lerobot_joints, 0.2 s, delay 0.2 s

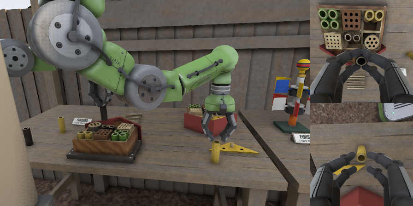R joints 57 -22 65 61 133 130 -1, 290 -519 105, 0 0 -100, 22 98 0, 22, tips 19 -19 147, 18 19 147, -18 19 147, -18 -19 147. L joints -36 8 61 37 51 -136 -16, 484 -95 184, 0 0 -100, 22 97 0, 0, tips 19 7 147, 18 -8 146, -18 -8 147, -18 9 146. Torso joints 791. Base. Camera -292 -278 404, 96 -5 -29, -6 -100 -2
{"right_j1.pos": 56.8, "right_j2.pos": -22.1, "right_j3.pos": 64.6, "right_j4.pos": 61.0, "right_j5.pos": 132.7, "right_j6.pos": 130.1, "right_j7.pos": -1.3, "right_grip.pos": 18, "right_thumb_x.pos": 18.7, "right_thumb_y.pos": -19.3, "right_thumb_z.pos": 146.7, "right_index_x.pos": 18.4, "right_index_y.pos": 19.1, "right_index_z.pos": 146.7, "right_middle_x.pos": -18.4, "right_middle_y.pos": 18.8, "right_middle_z.pos": 147.0, "right_ring_x.pos": -18.4, "right_ring_y.pos": -18.6, "right_ring_z.pos": 147.1, "left_j1.pos": -35.9, "left_j2.pos": 8.2, "left_j3.pos": 60.9, "left_j4.pos": 37.4, "left_j5.pos": 50.7, "left_j6.pos": -135.6, "left_j7.pos": -16.3, "left_grip.pos": 0, "left_thumb_x.pos": 18.8, "left_thumb_y.pos": 6.8, "left_thumb_z.pos": 146.7, "left_index_x.pos": 18.4, "left_index_y.pos": -7.8, "left_index_z.pos": 146.4, "left_middle_x.pos": -18.4, "left_middle_y.pos": -8.4, "left_middle_z.pos": 146.5, "left_ring_x.pos": -18.4, "left_ring_y.pos": 8.8, "left_ring_z.pos": 146.3, "t1.pos": 791.3, "forward.pos": 0.0, "left.pos": 0.0, "turn_left.pos": 0.0}

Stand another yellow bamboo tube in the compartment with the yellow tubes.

{"right_j1.pos": 56.8, "right_j2.pos": -22.1, "right_j3.pos": 64.5, "right_j4.pos": 61.1, "right_j5.pos": 132.8, "right_j6.pos": 130.0, "right_j7.pos": -1.3, "right_grip.pos": 18, "right_thumb_x.pos": 18.7, "right_thumb_y.pos": -19.3, "right_thumb_z.pos": 146.7, "right_index_x.pos": 18.4, "right_index_y.pos": 18.6, "right_index_z.pos": 146.5, "right_middle_x.pos": -18.4, "right_middle_y.pos": 18.4, "right_middle_z.pos": 147.0, "right_ring_x.pos": -18.4, "right_ring_y.pos": -18.7, "right_ring_z.pos": 147.0, "left_j1.pos": -37.9, "left_j2.pos": 9.2, "left_j3.pos": 60.3, "left_j4.pos": 36.6, "left_j5.pos": 50.4, "left_j6.pos": -134.6, "left_j7.pos": -14.9, "left_grip.pos": 0, "left_thumb_x.pos": 18.5, "left_thumb_y.pos": 3.6, "left_thumb_z.pos": 145.3, "left_index_x.pos": 18.4, "left_index_y.pos": -3.2, "left_index_z.pos": 144.7, "left_middle_x.pos": -18.4, "left_middle_y.pos": -4.4, "left_middle_z.pos": 144.5, "left_ring_x.pos": -18.4, "left_ring_y.pos": 4.0, "left_ring_z.pos": 144.6, "t1.pos": 791.7, "forward.pos": 0.3, "left.pos": 0.1, "turn_left.pos": 0.0}
